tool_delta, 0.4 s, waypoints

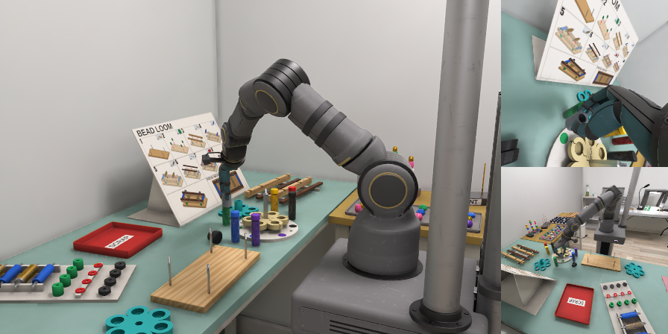R -72 390 1308, 0 100 0, -20 0 98, 18, tips 13 24 104, 18 54 106, 3 55 105. Base. Camera 501, 0 23 97, 100 1 0

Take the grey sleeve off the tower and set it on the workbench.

R554505567500501492485t502512497i500492497m501498500 B500500500
